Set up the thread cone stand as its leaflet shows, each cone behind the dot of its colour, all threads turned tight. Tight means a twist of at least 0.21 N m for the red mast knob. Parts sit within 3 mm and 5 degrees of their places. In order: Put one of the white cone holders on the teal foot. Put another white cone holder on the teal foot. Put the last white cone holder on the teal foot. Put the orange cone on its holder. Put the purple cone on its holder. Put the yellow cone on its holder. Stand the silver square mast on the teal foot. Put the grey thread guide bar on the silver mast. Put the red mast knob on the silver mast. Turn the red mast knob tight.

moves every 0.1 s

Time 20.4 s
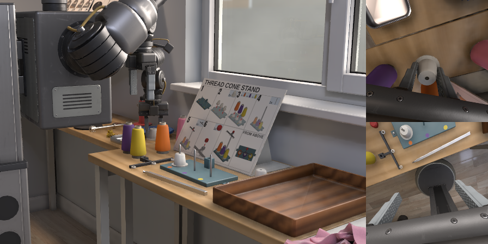C511 R470562630500600500549500413110e507465587 L473613732501600500599499513037e418515737

L505446486e499467496
L509449478
L513454470e512470490
L517464461e521468485
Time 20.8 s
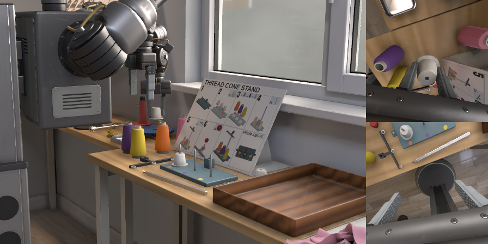C511 R470562629500600500549500413110e507465587 L476592724501600500599499513037e419502734

L519474454e528474482
L522486449e532485482
L523496448e536494481
L523504448
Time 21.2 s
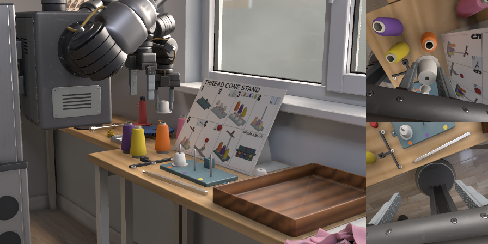C511 R470562629500600500549500413110e507465587 L485585704500600500599500513037e432495727

L523509449
L522513448
L521514448
L521515449
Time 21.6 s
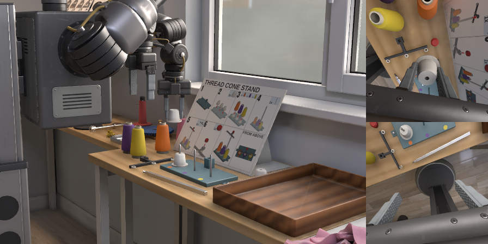C511 R470562629500600500549500413110e507465587 L494590683500600500599500513037e449498717

L522515449e539509466
L522515450e537508463
L522515449
L522515450
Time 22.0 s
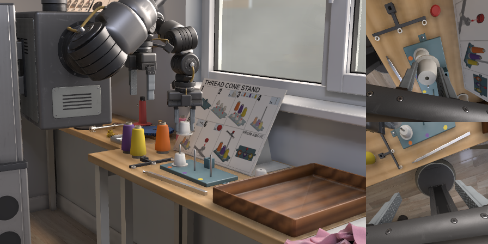C511 R470562629500600500549500413110e507465586 L503596662500600500599500513037e465502702

L521514452
L516511462
L511507474
L505504487
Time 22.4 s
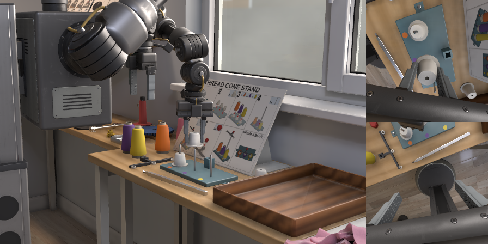C511 R470562629500600500549500413110e507465586 L510601646500600500599500513037e474507689

hold
L500500500
hold
hold
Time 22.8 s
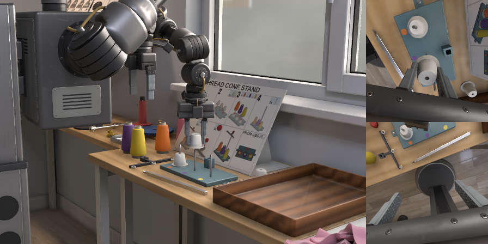C511 R470562629500600500549500413110e507465586 L511601645500600499599500513037e475508688

L499504499
L499508500
L499513500
L500516500
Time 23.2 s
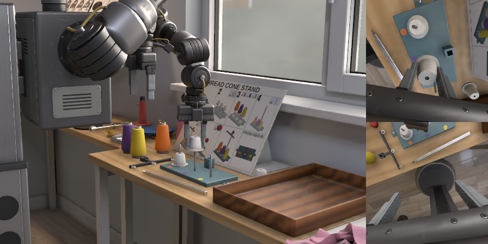C511 R470562629500600500549500413110e507465586 L510604645500600500599500513037e475510688

L500524500
L500531500e504520496
L500532500
L500526500
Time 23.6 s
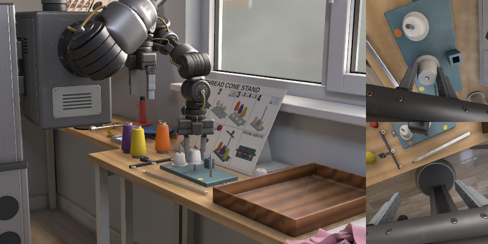C511 R470562629500600500549500413110e507465587 L510616645500600500599500513037e476517687

L500519499
L500511499
L500505500
hold
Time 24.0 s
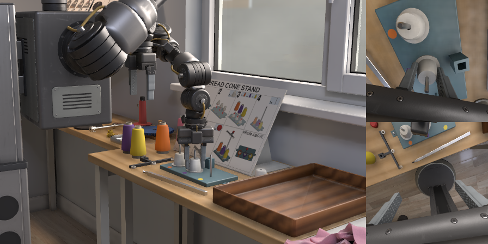C511 R470562629500600500549500413110e507465587 L510621645500600500599500513037e477522686

hold
hold
L500501500500500500516
hold
hold
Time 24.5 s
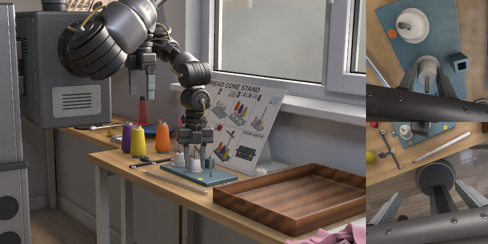C511 R470562629500600500549500413110e507465587 L510621644500600500599500513045e477522686

hold
hold
hold
L500495500
L500488500
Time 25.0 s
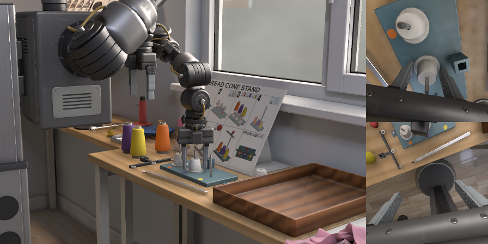C511 R470562629500600500549500413110e507465587 L510621644500600500599500513053e477522686

L498478502500503500500
L496466506500507500500
L490462513500512500506
L482466523500516500500e483468523
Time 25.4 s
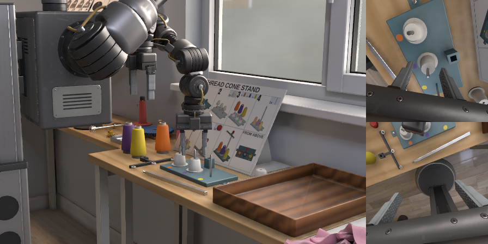C511 R470562629500600500549500413110e507465586 L509609647501600500600499503053e474512690

R504502500500501500460 L476473532500518501500e477471530
R511505500500503500460 L473479536500518501500e473477534
R524511500500507500460 L472483538500518501500e470481535
R538517499500511500468 L473484537500518500500e469482532
